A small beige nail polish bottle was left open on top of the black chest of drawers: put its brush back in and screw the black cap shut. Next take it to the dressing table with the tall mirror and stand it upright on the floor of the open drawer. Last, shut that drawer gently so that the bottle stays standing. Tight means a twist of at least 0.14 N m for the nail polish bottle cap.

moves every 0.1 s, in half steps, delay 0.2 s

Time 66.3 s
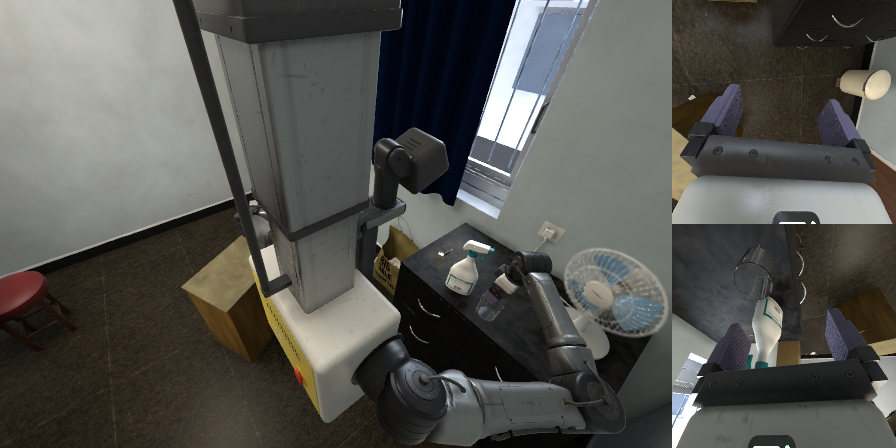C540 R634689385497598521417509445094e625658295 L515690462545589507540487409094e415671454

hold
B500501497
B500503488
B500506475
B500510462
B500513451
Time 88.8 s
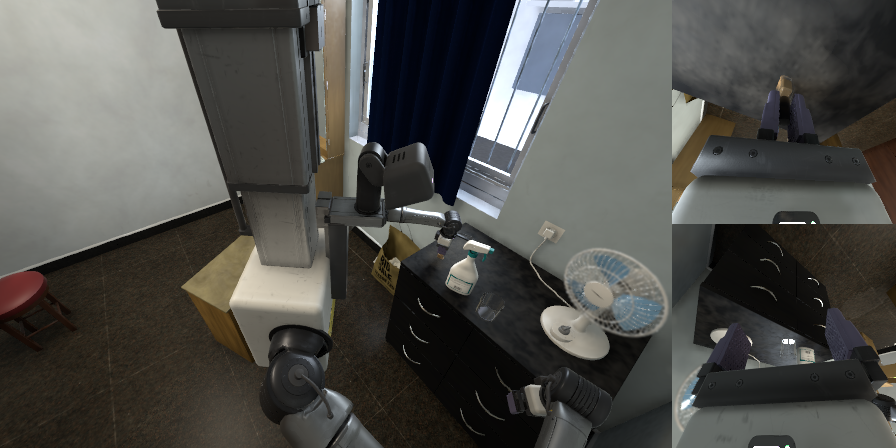C540 R620689302511598518401509513094e555658240 L623733473500600500438500422014e542677478

L498506500500550500500
hold
hold
R495498503501506504466 L498500502
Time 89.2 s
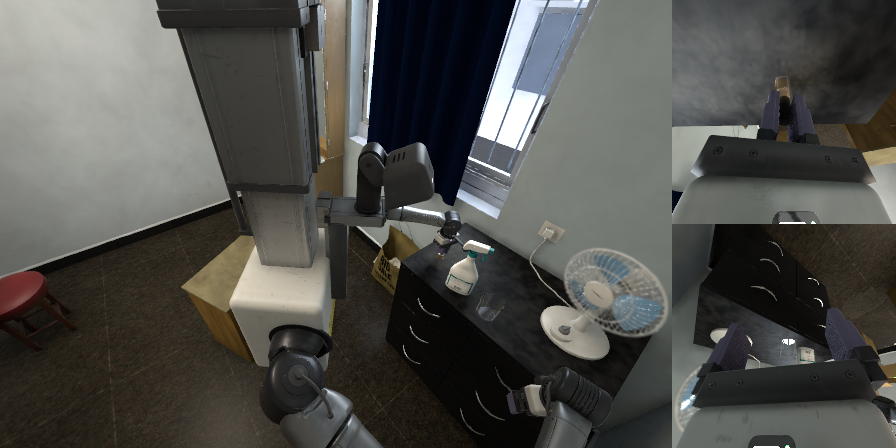C540 R620689302511598518401509513094e555658240 L623733473500600499406500465014e542675479

R492496507500512508500 L495494503
R487494513501522515500 L486480509
R482492518504532521500 L476464517
R476488525504542529500 L458452522500492500500
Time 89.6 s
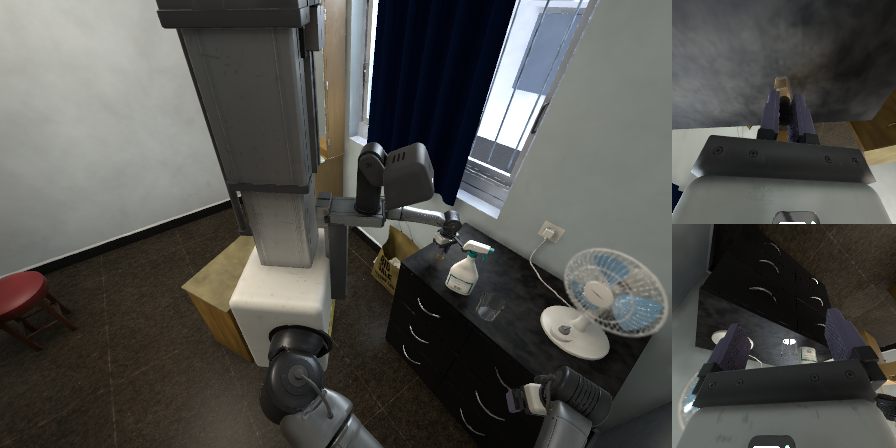C540 R619689303509598518402506517089e555658241 L622733473500600499406500465014e542675479

R471486529503550533500 L446444515496482501500
R468482532504554536500 L435438496491466502500
R468482532504554538500 L434432473487448503500
R468484532504554538500 L436430445484430507500
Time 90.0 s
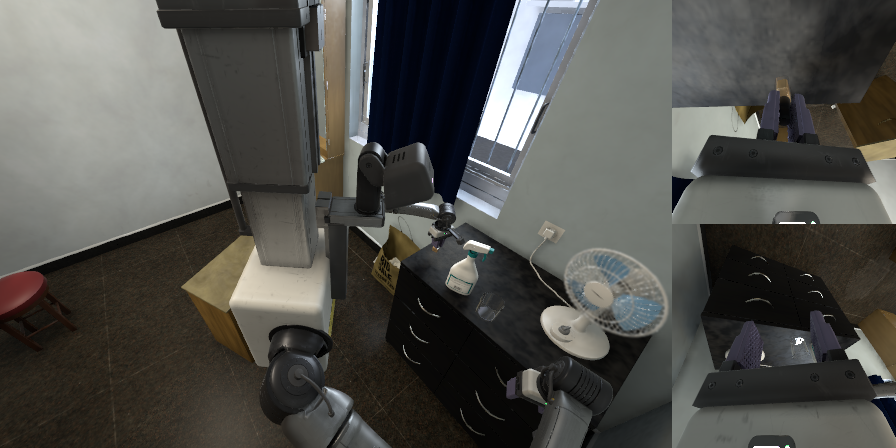C540 R614686308496598519411487544060e558658244 L615724476500600499409500460014e534670487

R470484534504554536500 L443430426482418508500
R470482532504554536500 L443430414479410512500
R470482534504554538500 L444430408479410514500
R470482534504554538500 L451430405480414516500
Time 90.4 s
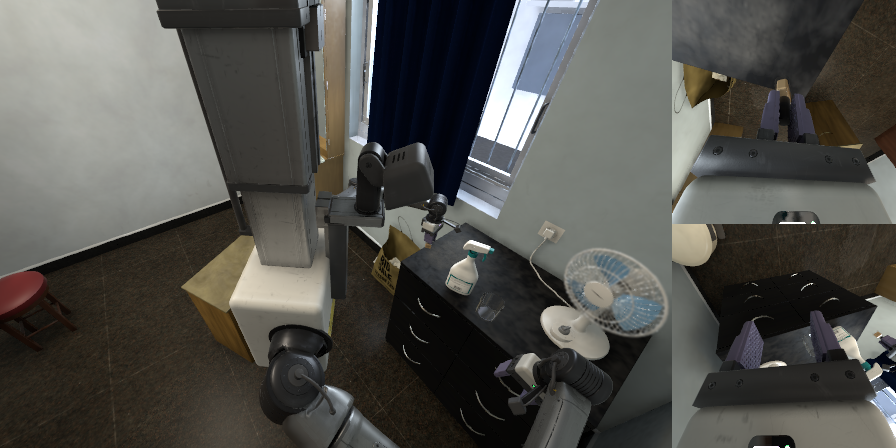C540 R607682315478593529446463576060e560660248 L600708465500599488443490419014e522659496

R472482535504554538500 L458436403480420518500
R472482533504556538500 L468444395482428518500
R474482533504556536500 L475450388484438519500
R474482533504554536500 L485456382484446517500
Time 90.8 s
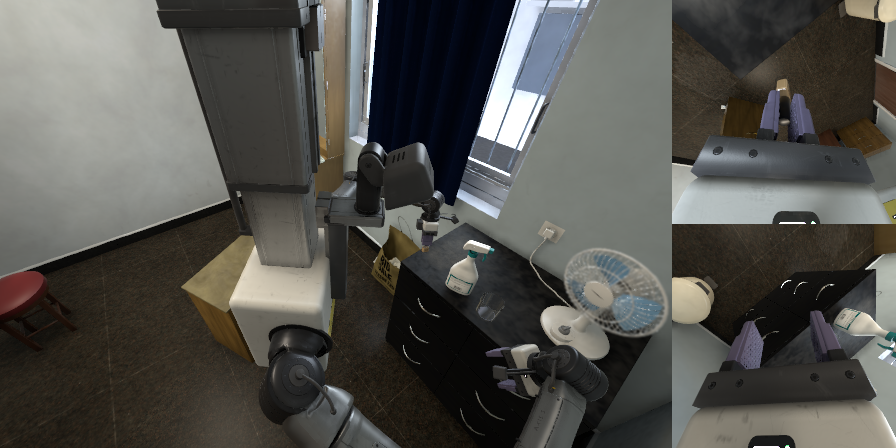C540 R602679322468586541484453587060e559662249 L591696448501597476493476403014e519656498

R474480533506554538500 L489458381486450517500
R474482535506554538500 L492460379486452517500
R474482533504554538500 L492460379486454517500
R476482534504556536500 L491462381487454520500
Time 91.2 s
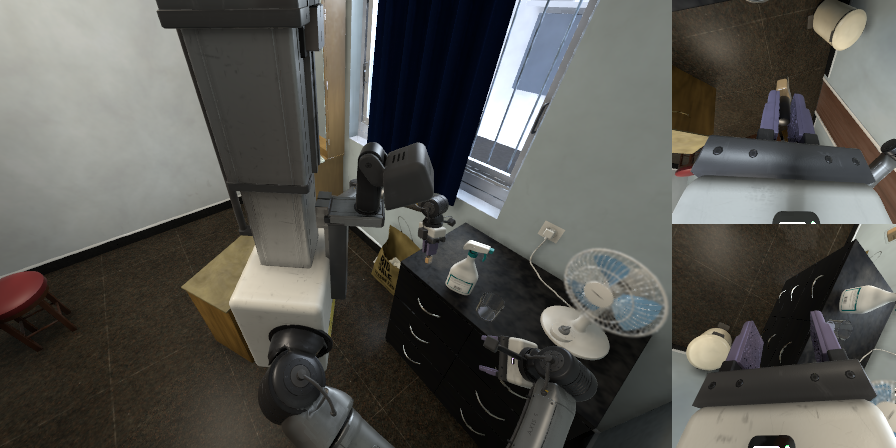C540 R596675329466575557531452582060e557665247 L587686424501594466536468412014e528663493

R476482534504556536500 L493462382487454520500
R476480534504554538500 L493462382487456522500
R479480532504554538500 L491460381487456522500e579530411
R479482532506554536500 L491460381487456524500
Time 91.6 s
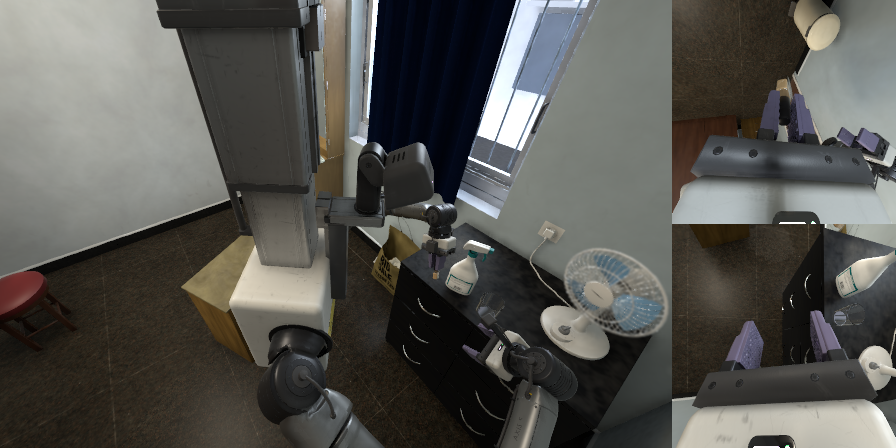C540 R591671336474565571572464560060e554668244 L586678399501591458566468432014e544672480

R479484530504552536500 L492462386487458522500
R480486526503546531500 L494468398489462520500
R485488523505540526500 L494472415490468518500
R491490514504528519500 L494480441493478515500
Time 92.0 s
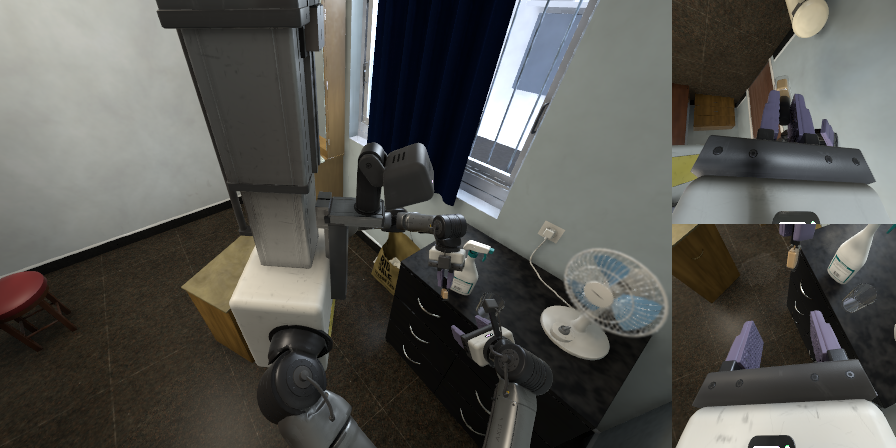C540 R586667343487557581595485526060e551669241 L584670375501587450588475459014e560676461

R494494509501518513500 L496488464494488509500
L500494484497494503500
hold
R500500500500500500500
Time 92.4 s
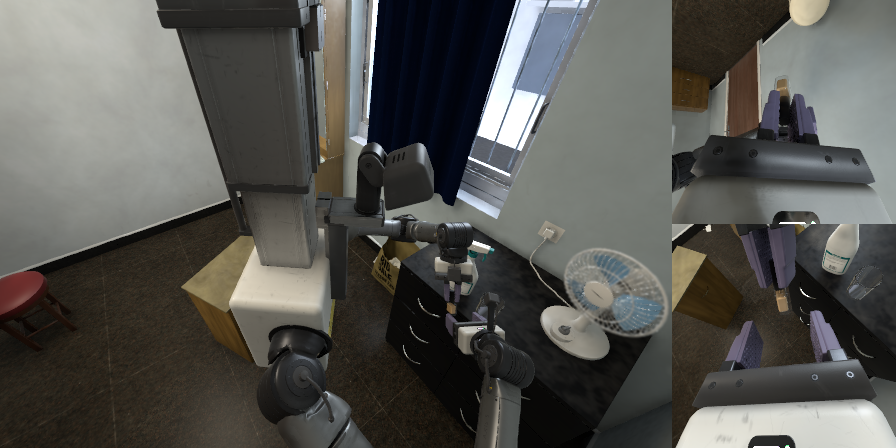C540 R584665346497555584600500503060e550668239 L583665361501584446596484476014e567677448

hold
hold
R499504506500500500485
R499508512
R498516520
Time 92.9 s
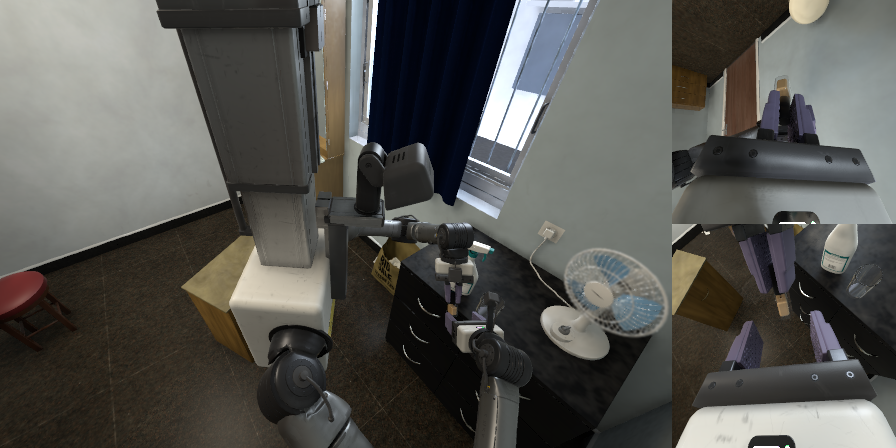C540 R584665346497555584600500503060e550668239 L583665361501584446596484477014e567677448

R498520526
R497524532
R499526534502500500500
R499526534
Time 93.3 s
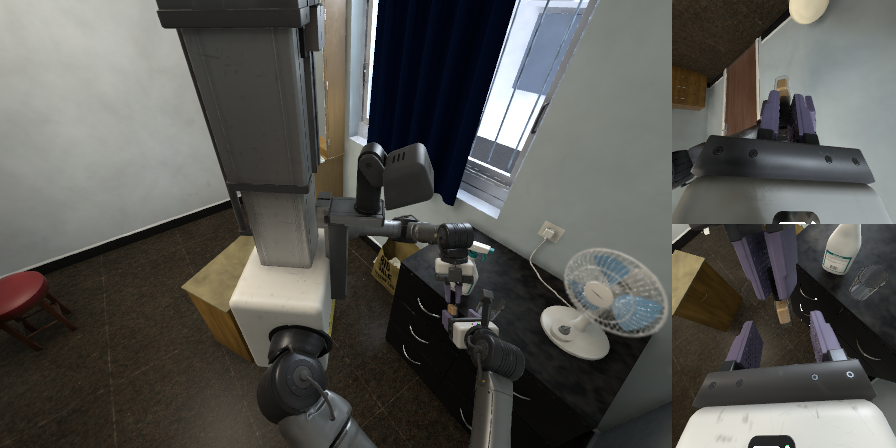C540 R583669352497555584600500503057e552670243 L583665361501584446596484477014e567677448

R497522530
R499516522
R499510514
R501506506
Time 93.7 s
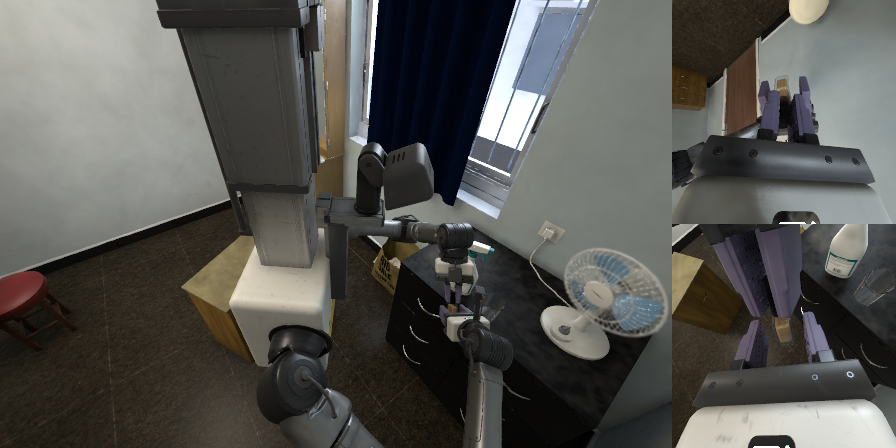C540 R583674358497554584600500503045e553674248 L583665361501584446596484477014e567677448

R500502502
hold
R500498500500500500460
R500500500500500500460
R500500500500500500460
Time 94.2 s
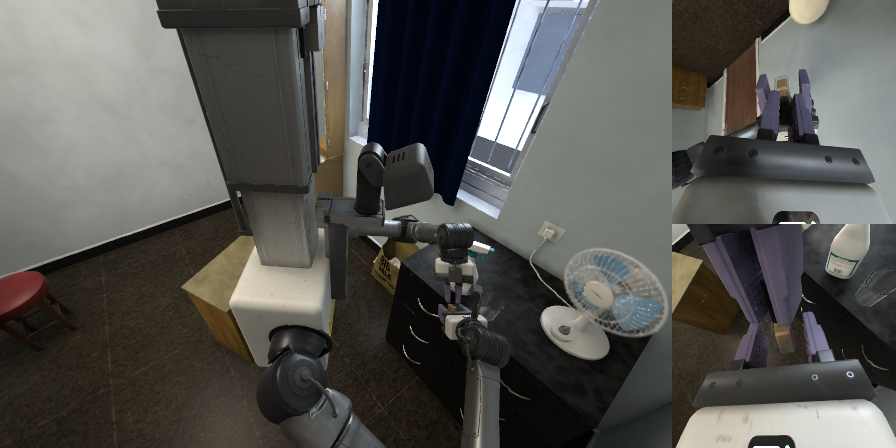C540 R583675359497554584600500503045e554674248 L583665361501584446596484477014e567677448

hold
R500500500500500500460
R500500500500500500467
hold
hold
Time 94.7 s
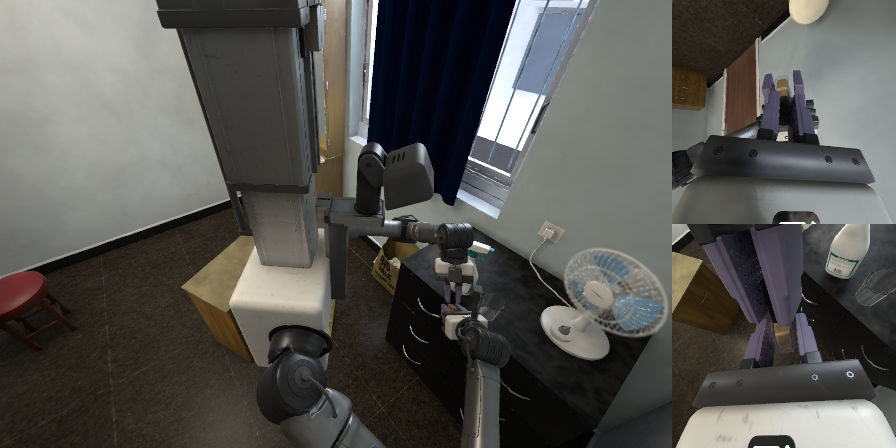C540 R583675359497554584600500503025e553674248 L583665361501584446596484477014e567677448

hold
hold
L500500500501520486500
L500500500500542471500
L500500500501564459500
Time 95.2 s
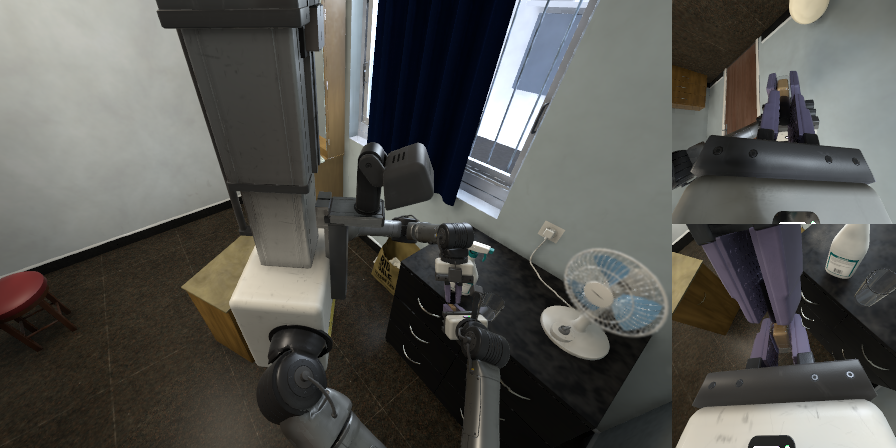C540 R583675359497554584600500503018e553674248 L583665361501584446596484477014e567677448

L500500500501578451500
L502500500502584445500
L500500500502584445500
L500500500502586445500
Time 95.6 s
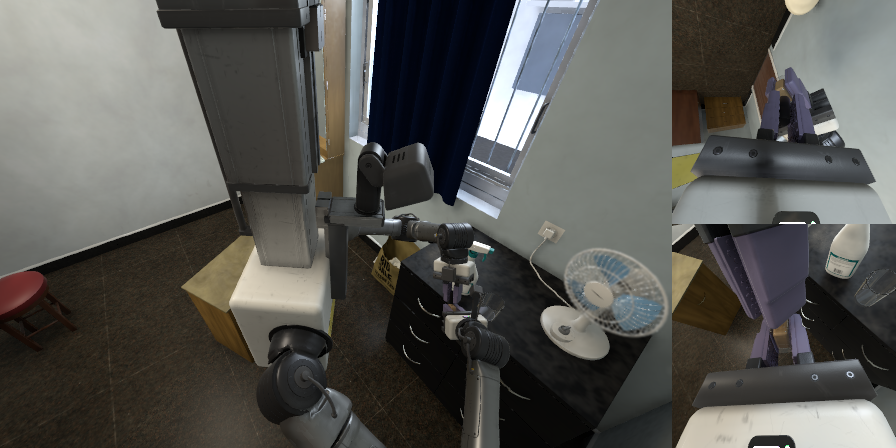C540 R583675359497554584600500503018e553674248 L583665361501584446564458436014e567675450

L500498500500586445500
L500498500500586445500
L500500500502586443500
L502500500502586443500
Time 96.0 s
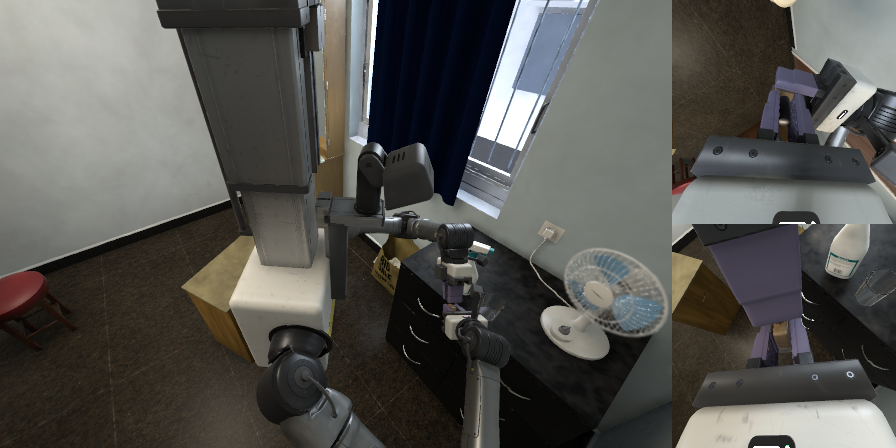C540 R583675359497554584600500503018e553674248 L583665361501584446505446416014e568673451

L502500500500586445500
L500498500500584445500
L500498500502584445500
L500498500502586445500e502496500
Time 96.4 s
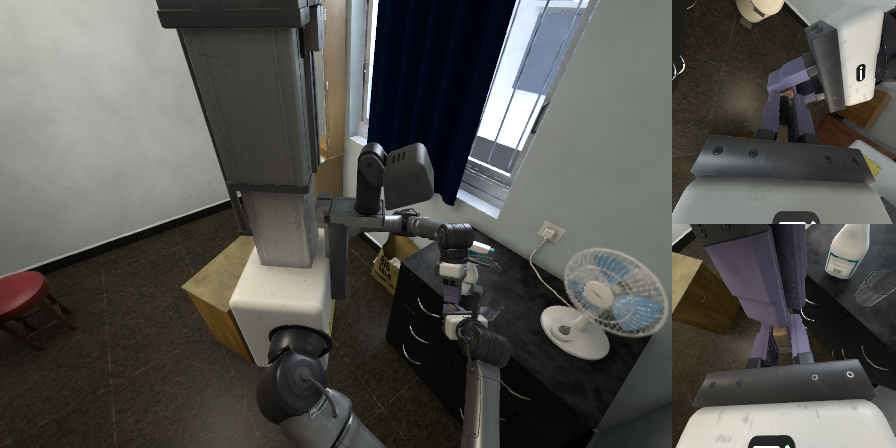C540 R583675359497554584600500503018e553674248 L583666360501584446436459435014e568672452

L500500500502588443500
L500500502502586443500
L500498502502586445500
L502500502502588445500
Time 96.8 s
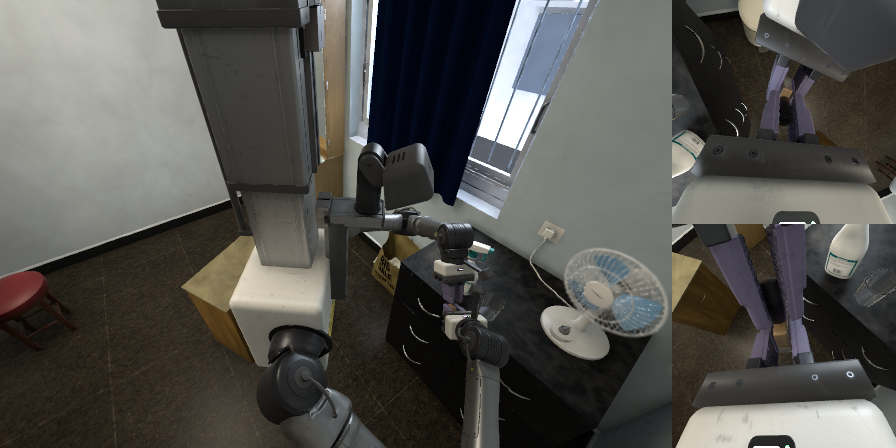C540 R583675359498554584600500503018e553674248 L583665360502584446401493486014e568671453

L502500500502586445500
L500498500500572453500
L500498500500558463500
L500500500501534478500
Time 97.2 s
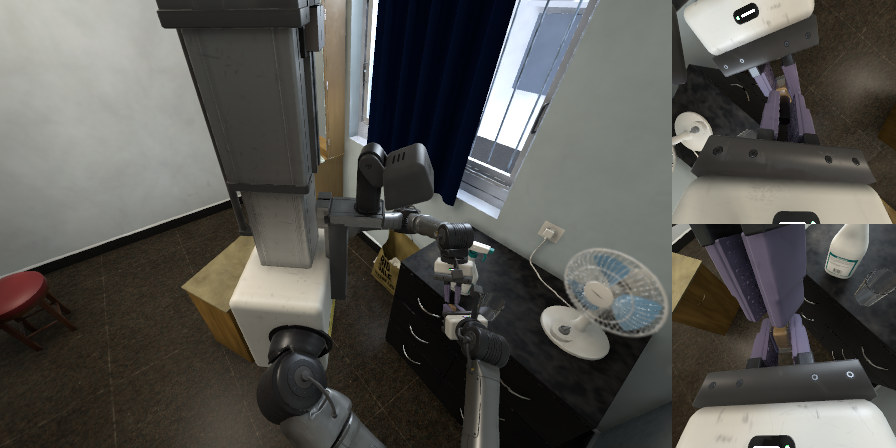C540 R583675359498554584600500502018e553674248 L583666361501584446416530545014e568669454

hold
hold
R500500500500498500537
L500498500500502498500
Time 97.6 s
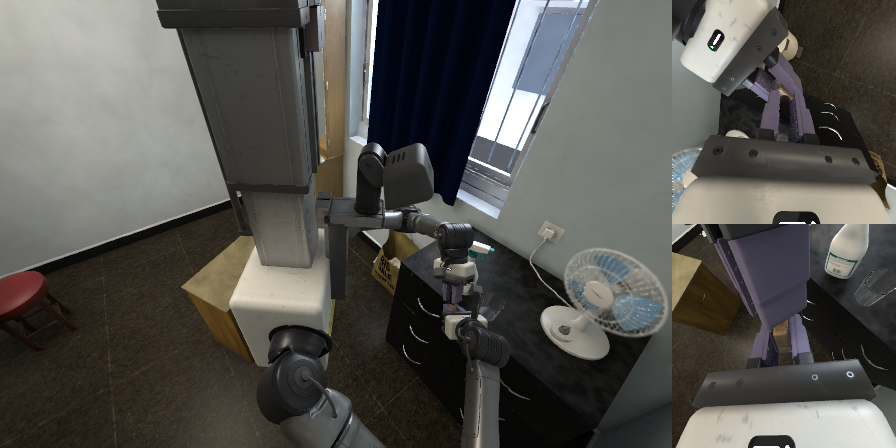C540 R583675359498554584600500503018e553674248 L583666361502584446437543565014e568668454

hold
R498500500500500502500
hold
hold
hold
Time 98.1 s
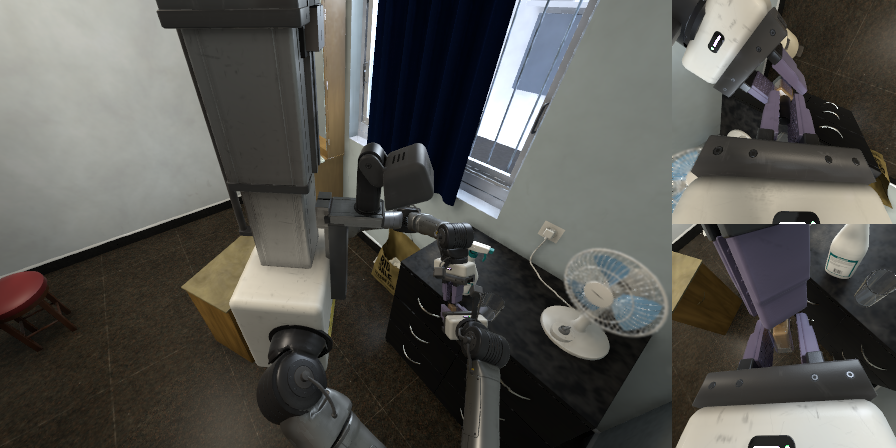C540 R583675359497554584600500503040e553674248 L583665361502584446438543566014e568668454

hold
hold
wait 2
R501494494
R501488484 L500500502
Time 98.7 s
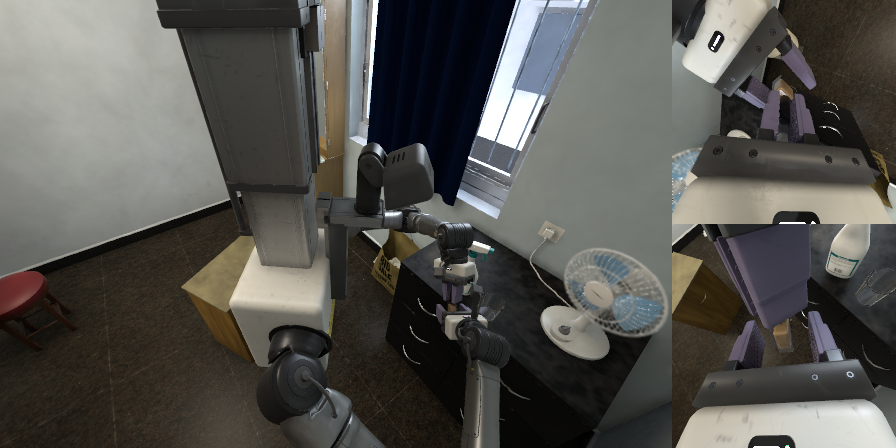C540 R583675359497554584600501503055e554674248 L583665361502584446438543566014e568668454

R502482464498502498500 L497504512501496504500
R502478443497502497500 L494508527505490507500
R505476421493506496500 L488516553510480510500
R507480403487512493500 L485522577513472515500
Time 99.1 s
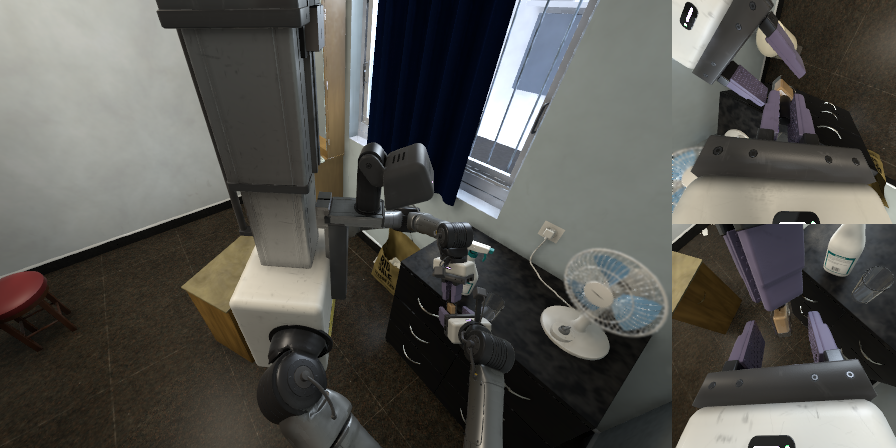C540 R583672354498555584600500502055e552673245 L583666362501585447436541565014e568668455

R508490387480518489500 L480530600518464520500
R508498379474520486500 L477534616520456521500
R509502373473522484500 L475536624522452519500
R512504370473524484500 L475538625522452519500
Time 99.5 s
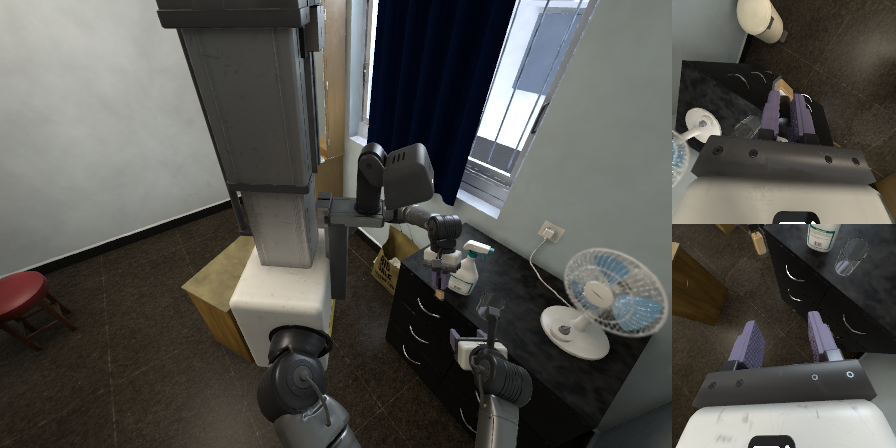C540 R585669333510563577600493493055e544666231 L579671379502590456419527552014e560667467

R513504368471524483500 L475538625523450517500
R512502372471524483500 L477536624523450515500
R509502385474522486500 L477534626522448511500
R509502402480518489500 L477534626521448509500
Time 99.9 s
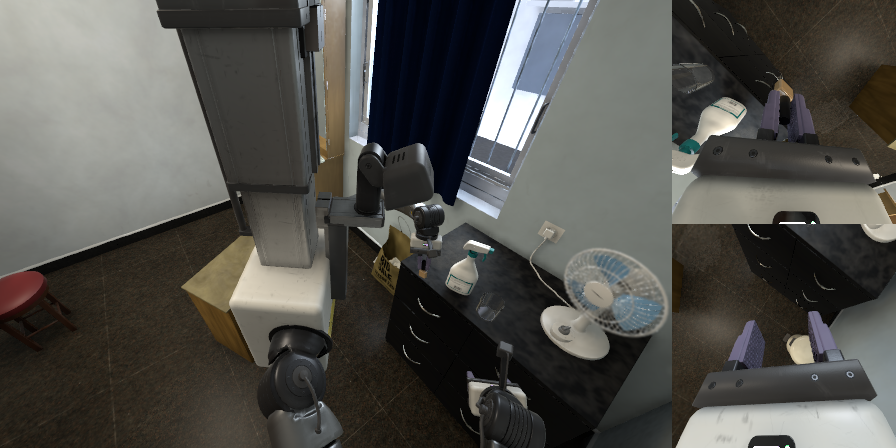C540 R587669305530575560595479479055e529657216 L574679405503596472403510522014e541661486

R507502430485512493500 L475536625521448505500
R506502456489508494500 L475536625522448503500
R502502480 L477534626520448500500
R501500494498502500500 L477532626519446498500
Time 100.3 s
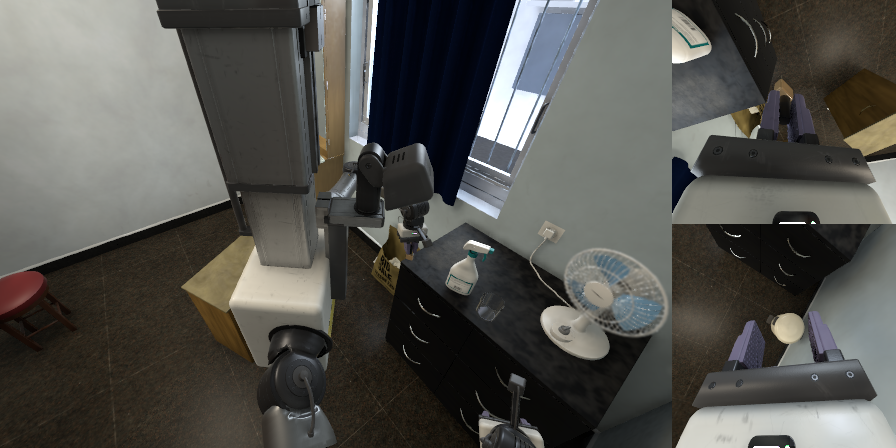C540 R589669287542579546591468472055e516651208 L569686431505599488401504486014e519646500

L477532624517446496500
L477534624518446494500
L477534624519448490500
L477532624517448487500e453444492
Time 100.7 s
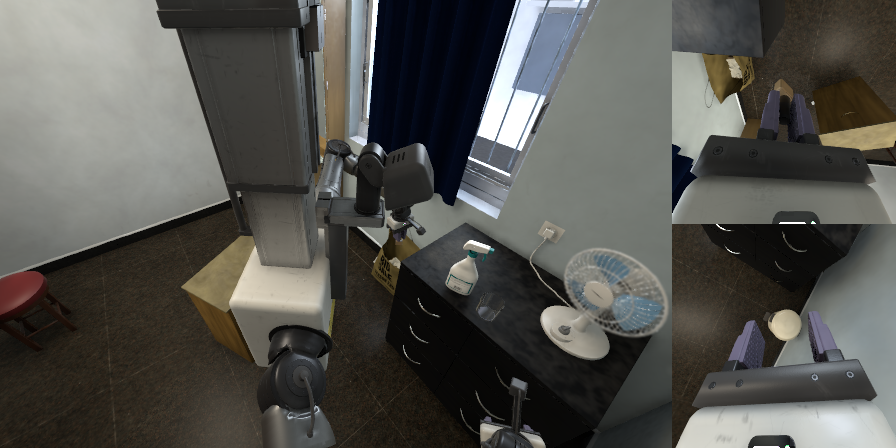C540 R589669286543579544590467471055e514651207 L564694457508600504414509450014e500625504

L475532624516448485500e459458491
L477532624516448483500
L477532624514450481500
R500500500 L477532622513450478500
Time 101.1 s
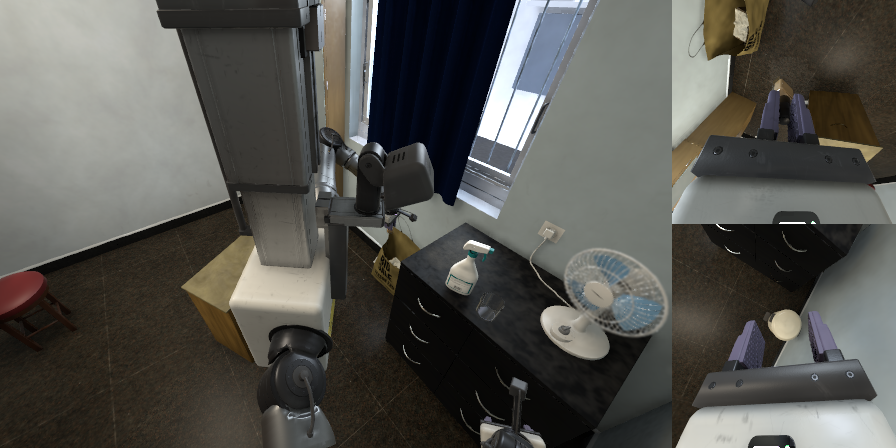C540 R589669286543579544590467471055e514650207 L559701483513597520440524423014e490612502

L475532624514450474500
L478532620514454474500
L481528606509458475500
L485524589507466477500
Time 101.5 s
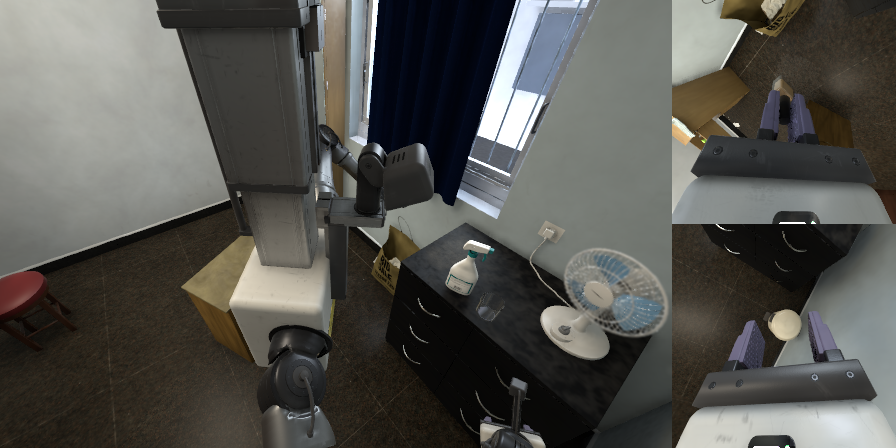C540 R589669286543579544590467471055e514651207 L553708512519591536480540411014e485609501

L490518563506476483500
L494512538504484491500
L499506516
L501502504500498498500
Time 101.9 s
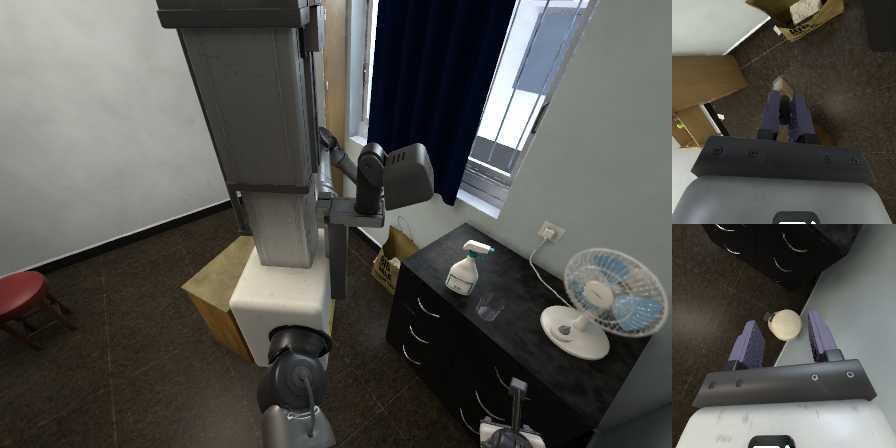C540 R589669286543579544590467471055e514651207 L550712526523587544501544410014e484612501

hold
hold
hold
hold
hold
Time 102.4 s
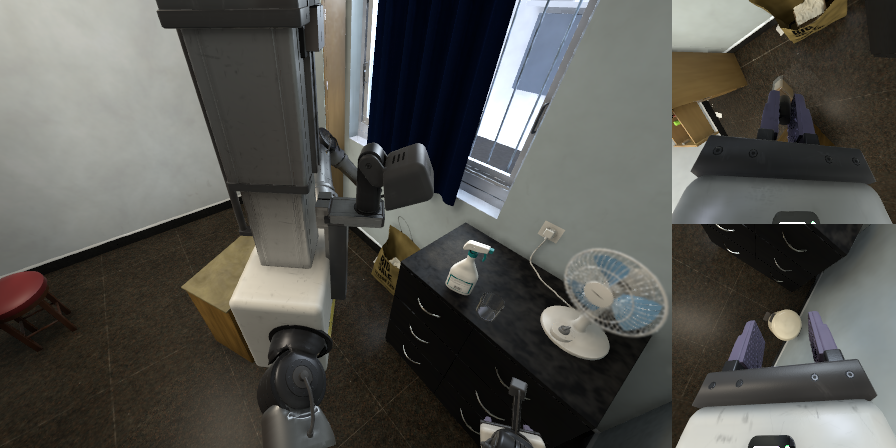C540 R589669286543579544590467471055e514651207 L550712527523587545504545411014e484612502

B499501500
B498502500
B497503500
B496504500
B495506500
R498500500 B494507500
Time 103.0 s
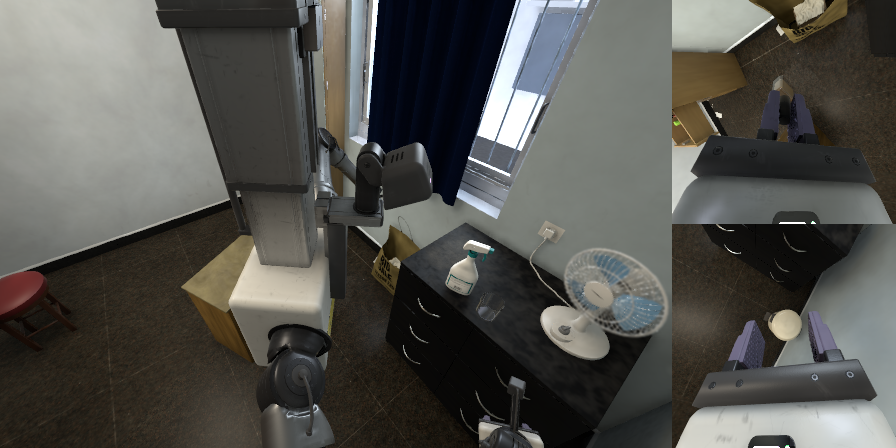C540 R588669286543579544590467471055e514651208 L549712528523587544504545411014e484612502

B494507500
B494507500
B493508500
B493508500
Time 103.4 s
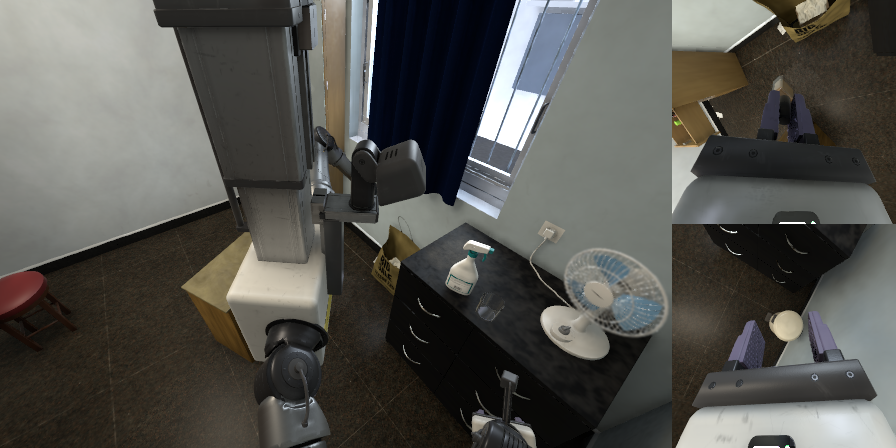C540 R586669289543579544590467471055e511651211 L547712531523587544504545411014e482612505

B493508500
B493508500
B493508500
B494507500
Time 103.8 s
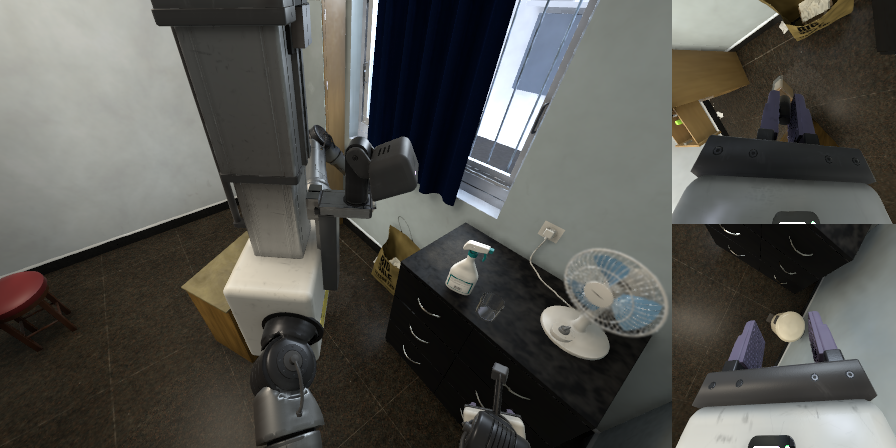C540 R583670293543579544590467471055e509651214 L545712535523587545504545411014e479612509

B495506500
B496505500
B496505500
B497504500
